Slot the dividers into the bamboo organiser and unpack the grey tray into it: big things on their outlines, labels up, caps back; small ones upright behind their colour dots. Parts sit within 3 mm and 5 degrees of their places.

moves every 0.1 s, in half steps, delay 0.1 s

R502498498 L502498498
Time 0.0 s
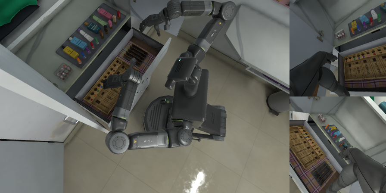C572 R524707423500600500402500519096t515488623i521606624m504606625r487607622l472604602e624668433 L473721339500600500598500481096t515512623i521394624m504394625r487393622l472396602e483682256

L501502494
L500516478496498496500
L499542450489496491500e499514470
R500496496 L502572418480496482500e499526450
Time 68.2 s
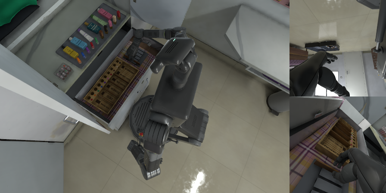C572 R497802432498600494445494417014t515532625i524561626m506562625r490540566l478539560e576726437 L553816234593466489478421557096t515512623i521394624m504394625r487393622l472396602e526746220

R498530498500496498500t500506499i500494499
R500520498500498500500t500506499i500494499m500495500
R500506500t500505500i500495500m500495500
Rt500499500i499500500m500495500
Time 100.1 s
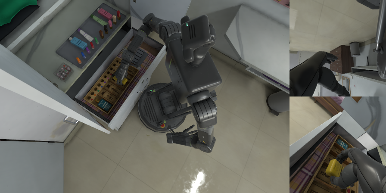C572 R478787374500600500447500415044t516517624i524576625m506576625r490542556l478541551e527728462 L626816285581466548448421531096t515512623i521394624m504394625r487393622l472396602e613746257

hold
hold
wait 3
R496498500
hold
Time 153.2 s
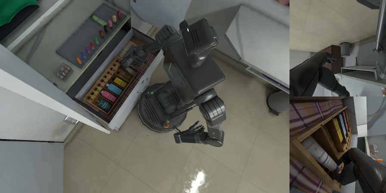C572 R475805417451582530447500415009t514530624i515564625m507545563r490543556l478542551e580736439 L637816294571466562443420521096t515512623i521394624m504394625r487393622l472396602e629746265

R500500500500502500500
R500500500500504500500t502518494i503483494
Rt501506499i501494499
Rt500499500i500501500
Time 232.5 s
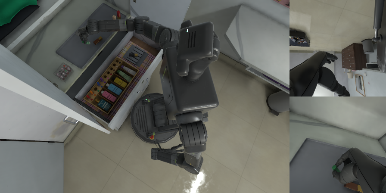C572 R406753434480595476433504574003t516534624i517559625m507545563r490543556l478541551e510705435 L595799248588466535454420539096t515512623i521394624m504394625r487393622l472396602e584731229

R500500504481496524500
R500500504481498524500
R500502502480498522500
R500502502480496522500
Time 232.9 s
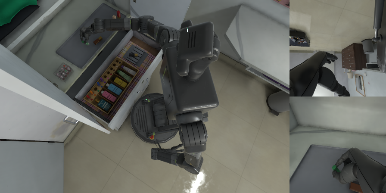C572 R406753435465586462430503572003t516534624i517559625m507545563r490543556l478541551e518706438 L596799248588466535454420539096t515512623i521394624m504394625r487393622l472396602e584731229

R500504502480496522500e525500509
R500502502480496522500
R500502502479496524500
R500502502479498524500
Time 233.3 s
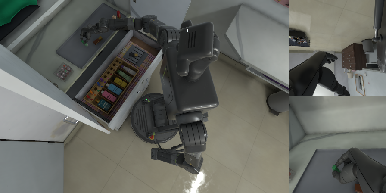C572 R406753435452570447427502568003t516534624i517559625m507545563r490543556l478541551e524706440 L596799248588466535454420539096t515512623i521394624m504394625r487393622l472396602e584731229

R500504502480498522500
R498504504482498520500e505520486
R498502504484498518500
R498502500488498515500
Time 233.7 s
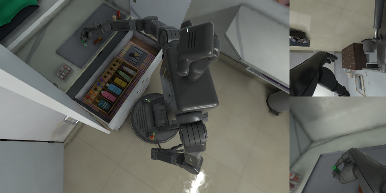C572 R405753436444556439426501568003t516534624i517559625m507545563r490543556l478541551e525708439 L596799248588466535454420539096t515512623i521394624m504394625r487393622l472396602e584731229

hold
R498500498498500502500
R498498498
hold
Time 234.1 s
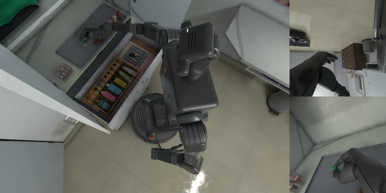C572 R405753436442550436426500567003t516534624i517559625m507545563r490543556l478541551e525714434 L595799248588466535454420539096t515512623i521394624m504394625r487393622l472396602e584731229

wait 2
R498498496
R498496496
hold
Rt504516495
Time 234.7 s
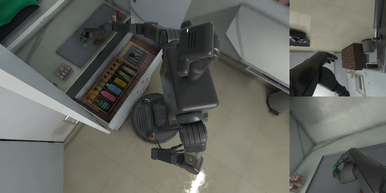C572 R405753435442550436426500567003t516534624i517559625m507545563r490543556l478541551e526714435 L595799248588466535454420539096t515512623i521394624m504394625r487393622l472396602e584731229

hold
hold
R498508498
R498516498502500498500
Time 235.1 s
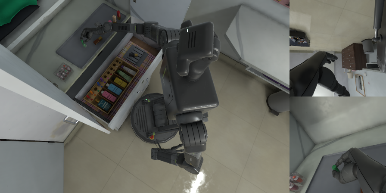C572 R405753435442550436426500567003t517534624i517560625m507545563r490543556l478541551e525714434 L595799248588466535454420539096t515512623i521394624m504394625r487393622l472396602e584731229

R498518496t501515495
R496516498t501511497i501488496
R498510498t500504499i500496499
Rt501500500i500501500
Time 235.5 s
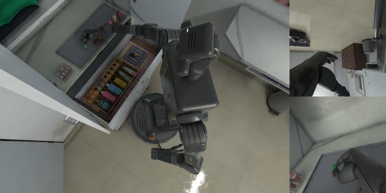C572 R405757435442551436426500567003t517534624i517560625m507545563r490543556l478541551e525716432 L595799248588466535454420539096t515512623i521394624m504394625r487393622l472396602e584731229

Rt500499500i500501500
Rt500498500i500501500
Rt500498500i500502500
Rt500494500i500506500m500500502r500499501l500499501
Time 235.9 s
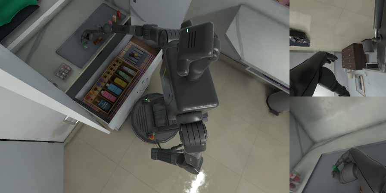C572 R405757435442551436426500567007t517532624i516562626m507545563r490543556l478541551e525716432 L596799248588466535454420539096t515512623i521394624m504394625r487393622l472396602e584731229

Rt499493500i499508500r500499502
Rt498494500m500500506r500498506l501498505
Rm500500506r500499504l501499504
Rt499498500m500500506r500499507
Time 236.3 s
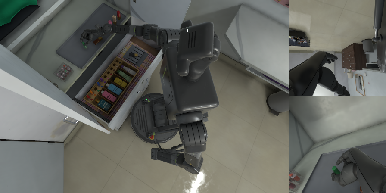C572 R405757435442551436426500567017t516525624i516569626m507545566r490542558l478540553e525716432 L596799248588466535454420539096t515512623i521394624m504394625r487393622l472396602e584731229

Rm500499505l501500502
hold
Rr500500502l500500502
Rm500500501l500500502
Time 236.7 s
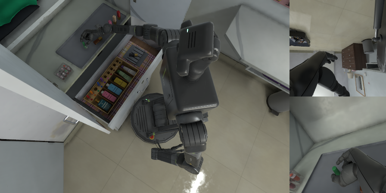C572 R405757435442551436426500567018t515524624i515570626m507543573r490540566l478539557e525716432 L595799248588466535454420539096t515512623i521394624m504394625r487393622l472396602e584731229

hold
Rl501500502
R498500498502500498500
R498498498505500494500
R496496498509500491500
R496496498511500489500
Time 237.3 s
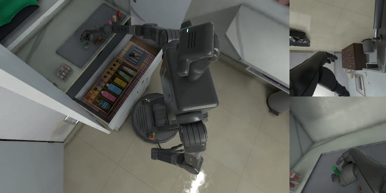C572 R405757435444554438426500567018t515524624i515570626m507543574r490540566l479539560e524713435 L595799248588466535454420539096t515512623i521394624m504394625r487393622l472396602e584731229

R498496498511500489500
R498496496511500489500
R498496496511500491500e494474518
R498496496511500489500
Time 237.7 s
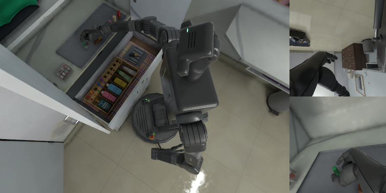C572 R405757435448563443426500567018t515524624i515570626m507543574r490540566l479539560e523706440 L596799248588466535454420539096t515512623i521394624m504394625r487393622l472396602e584731229

R498496498511500489500
R496496496511500489500
R496498496511500489500
R496498496511500489500
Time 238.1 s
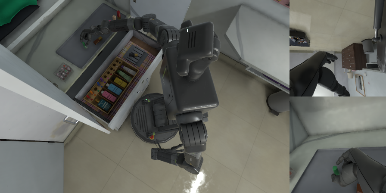C572 R405757435453572448426500567018t515524624i515570626m507543574r490540566l479539560e522705440 L595799248588466535454420539096t515512623i521394624m504394625r487393622l472396602e584731229

R498498496513500489500
R496496496513500489500
R496496496511500489500
R496498496511500489500
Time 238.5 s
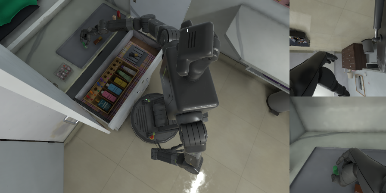C572 R405757435458579454426500567018t515524624i515570626m507543574r490540566l479539560e520706439 L596799248588466535454420539096t515512623i521394624m504394625r487393622l472396602e584731229

R498498496511500489500
R496496496511500489500
R496498498511500489500
R496498496511498489500
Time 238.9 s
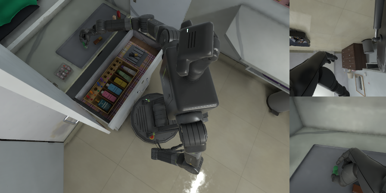C572 R405757434465585461426500567018t515524624i515570626m507543574r490540566l479539560e518705439 L596799248588466535454420539096t515512623i521394624m504394625r487393622l472396602e584731229

R498498496511498489500
R496496496513500489500
R496498496513500489500
R496498496511500489500
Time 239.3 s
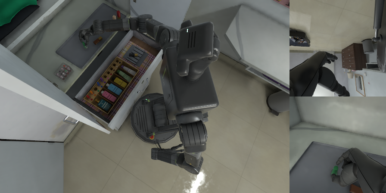C572 R405757434472591468426500567018t515524624i515570626m507543574r490540566l479539560e515705438 L596799248588466535454420539096t515512623i521394624m504394625r487393622l472396602e584731229

R498498498511500489500
R496498496511500489500
R496498496511500489500
R496496496511500489500
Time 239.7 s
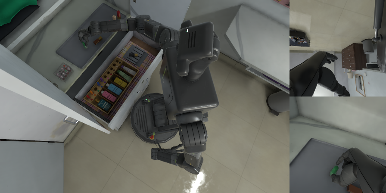C572 R405757434480595477426500567018t515524624i515570626m507543574r490540566l479539560e511704436 L596799248588466535454420539096t515512623i521394624m504394625r487393622l472396602e584731229

R496498496511500489500
R496498496513500489500
R498498496513500489500
R498498498511500489500
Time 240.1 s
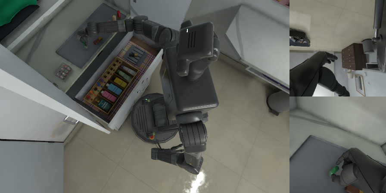C572 R405757434486598485426500567018t515524624i515570626m507543574r490540566l479539560e508704434 L595799248588466535454420539096t515512623i521394624m504394625r487393622l472396602e584731229

R496498496511500489500
R496500496511500489500
R496498496511500489500
R496498496511500491500
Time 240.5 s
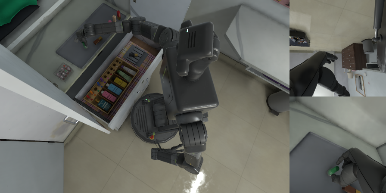C572 R405757434495600494426500567018t515524624i515570626m507543574r490540566l479539560e503704431 L595799248588466534454420539096t515512623i521394624m504394625r487393622l472396602e584731229

R498498496511500493500
R498498498507500495500
hold
hold
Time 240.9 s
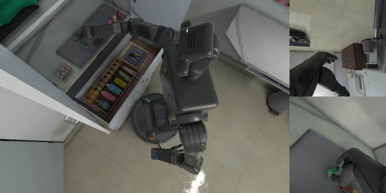C572 R404756433499600500426500567018t515524624i515570626m507543574r490540566l479539560e501704430 L595799248588466534454420539096t515512623i521394624m504394625r487393622l472396602e584731229

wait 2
Rt500503500i500497500
R498500498t500505500i500494500
hold
Rt500504500i500494500
